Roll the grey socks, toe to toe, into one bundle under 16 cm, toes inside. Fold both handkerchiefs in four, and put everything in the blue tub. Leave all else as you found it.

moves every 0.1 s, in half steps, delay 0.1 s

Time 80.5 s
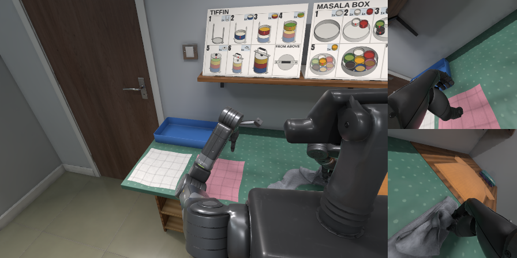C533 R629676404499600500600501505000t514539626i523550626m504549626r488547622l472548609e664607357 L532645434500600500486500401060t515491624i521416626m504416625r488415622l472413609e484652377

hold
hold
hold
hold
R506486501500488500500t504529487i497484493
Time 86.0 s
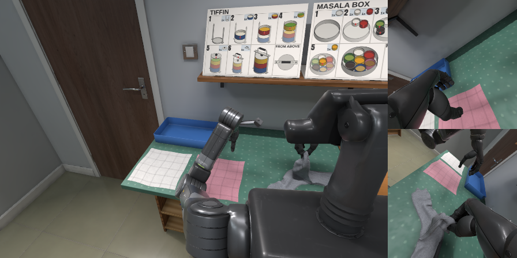C533 R603651415503600500406503533000t513540625i521550626m504550626r488547622l472548609e672600348 L532645434500600500486500401060t515491624i521416626m504416625r488415622l472413609e484653377

R459512489499460498500
R458514487499460498500
R458518484501460497500
R457520483501458497500
R456520481501458497500e462510533
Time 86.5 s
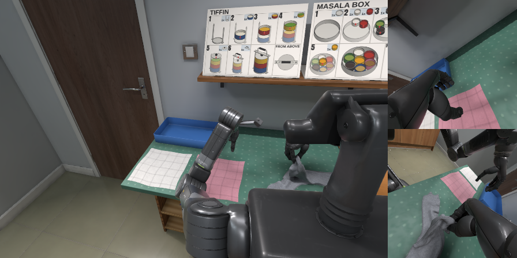C533 R593655413505600500400505499000t513540625i521550626m504550626r488547622l472548609e665603356 L532645434500600500486500401060t515491624i521416626m504416625r488415622l472413609e484653377

R453524480501458497500e457510536
R452526479501460497500e457510533
R453530476499460496500
R453530473501460497500
R453534469502458496500
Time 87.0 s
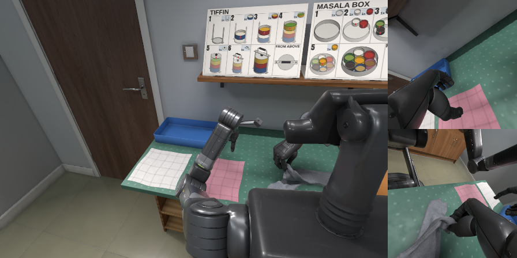C533 R582662408507600502407507464000t513540625i521550626m504550626r488547622l472548609e655606364 L532645434500600500486500401060t515491624i521416626m504416625r488415622l472413609e484653377

R454538463502458496500
R458542458502462496500
R465542454502466499500
R471536457502472499500e478516510
R478528467502478499500e479508509
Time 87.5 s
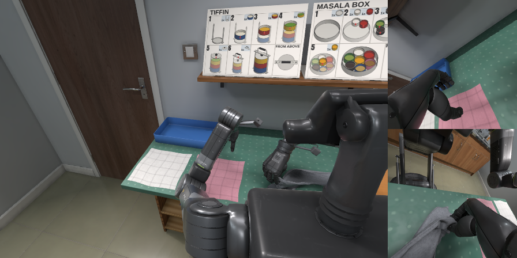C533 R572672399508600506423510437000t513540625i521550626m504550626r488547622l472548609e646612369 L531645434500600500486500401060t515491624i521416626m504416625r488415622l472413609e484653377

R487516480500488500500
R494506492
hold
R502496499500500500500
hold
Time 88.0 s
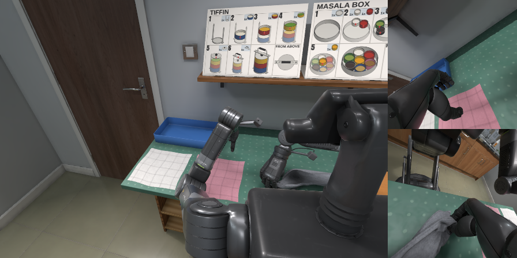C533 R570675396507599507428510431000t513540625i521550626m504550626r488547622l472548609e644613370 L531645434500600500486500401060t515491624i521416626m504416625r488415622l472413609e484652377

Rt504525490i498487495m500495497r499503500l499503501
Rt503503497i500506501m500511500r499515502l497514502
R499496498t502478500i500526501m500524500r499531501l497528502
Rt502469499i501530500m501528500r500530500l501533499
R499482498t501470500i500524499m501519500r501518498
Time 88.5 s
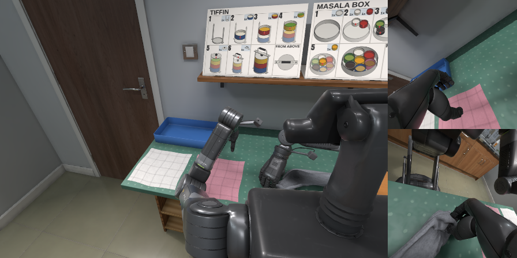C533 R570675396507599507428510431020t515531625i521565627m504566626r486569624l469569612e644613370 L531645434500600500486500401060t515491624i521416626m504416625r488415622l472413609e484652377

R499460496498500501500t500485499i500513498m500513499r501511498
R503440498496506505500l501504499
R511438502496518508500
R517452508494528509500
R518474509494532506500e534490482
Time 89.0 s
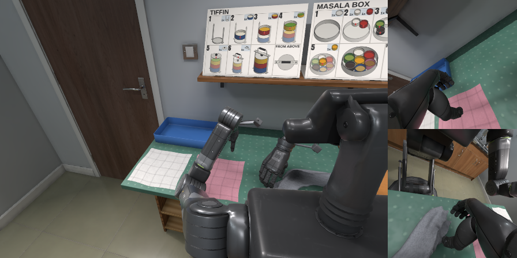C533 R571664396504600504423506436060t515509624i521584625m504584625r487585621l472587609e646610369 L531645434500600500486500401060t515491624i521416626m504416625r488415622l472413609e484652377

R508500502497528502500
R490522492502520496500
R476534485506512491500
R470534484506506491500
R477524487504502492500
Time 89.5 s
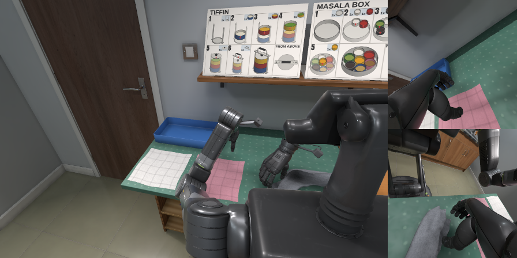C533 R570668395507600503413508451061t515509624i521584625m504584625r487585621l472587609e650609367 L532645434500600500486500401060t515491624i521416626m504416625r488415622l472413609e484653377

hold
hold
hold
hold
hold
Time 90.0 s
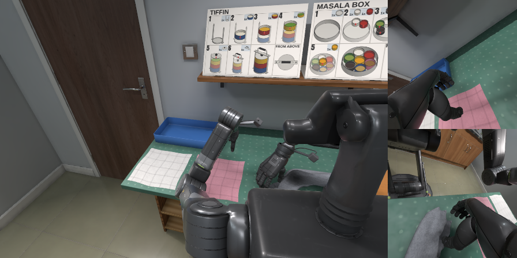C533 R567670394509599505413510452061t515509624i521584625m504584625r487585621l472587609e648610368 L532645434500600500486500401060t515491624i521416626m504416625r488415622l472413609e484653377

R502500499
R503500498
hold
hold
hold
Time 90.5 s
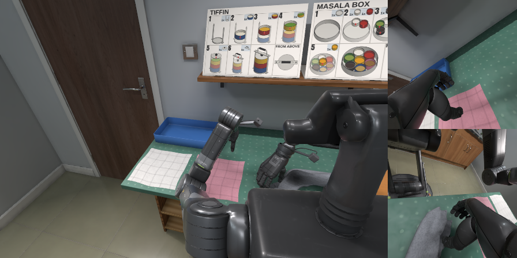C533 R568670394509599505413510452061t515509624i521584625m504584625r487585621l472587609e648610368 L532645434500600500486500401060t515491624i521416626m504416625r488415622l472413609e484653377

R498506482500490500500
R495516467500480500500
R492526462501476502500e492512503
R495530470501482502500
R498532482500488500500
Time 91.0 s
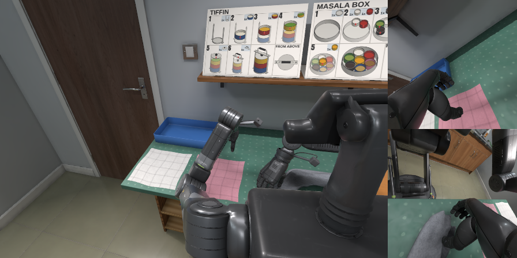C533 R567674389508599506419510442061t515509624i521584625m504584625r487585621l472587609e648611368 L532645434500600500486500401060t515491624i521416626m504416625r488415622l472413609e484653377

R499530491
R501518497
hold
hold
hold
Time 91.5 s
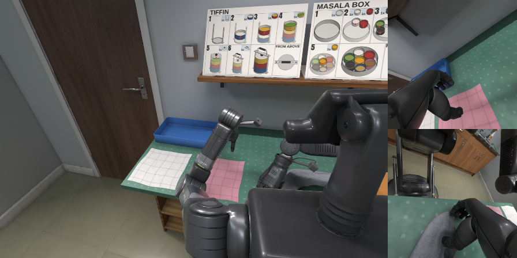C533 R567679388508600506422510439061t515509624i521584625m504584625r487585621l472587609e647614368 L531645434500600500486500401060t515491624i521416626m504416625r488415622l472413609e484652377

Rt500507500i500495500m500495500r500495500l500495500
R503500501
R504500502t500506500i500495500r500495500
R507500503t500504500i500495500m500495500r500495500l500496500
R507500503t500504500i500495500r500495500l500496500
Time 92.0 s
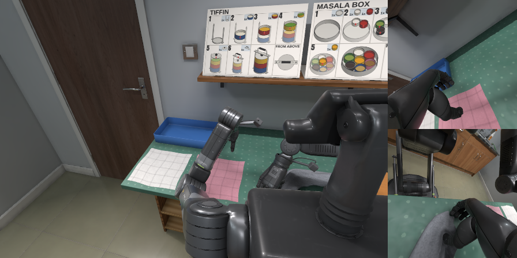C533 R567679388508600506422510439050t515515624i521579625m504581625r487580621l472582609e647614368 L531645434500600500486500401060t515491624i521416626m504416625r488415622l472413609e484652377

R507500503i500495500m500495500r500495500l500496500
R506500501t500503500i500495500m500495500r500495500l500496500
R506500501t500503500i500496500r500495500l500495500
R506502501t500503500i500496500m500495500r500495500
R505502504t500504500i500496500r500495500l501495500
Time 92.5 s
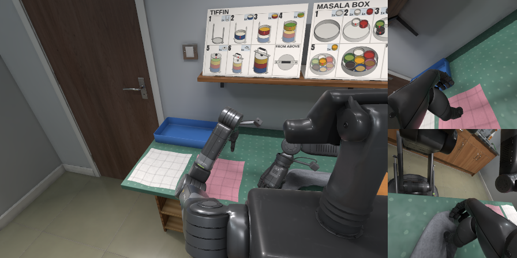C533 R568679389508600506422510439039t515520624i521572625m504576625r488572622l472574609e648614368 L531645434500600500486500401060t515491624i521416626m504416625r488415622l472413609e484652377

R505502504t500504500i500496500m500495500r500495500l501495500
R507502503t500504500i500496500r500495500l500495500
R507502503t500504500i500496500m500495500r500495500l500495500
R507502503t500504500i500496500r500495500l500495500
R507502503t500504500i500495500m500495500r500495500l500495500
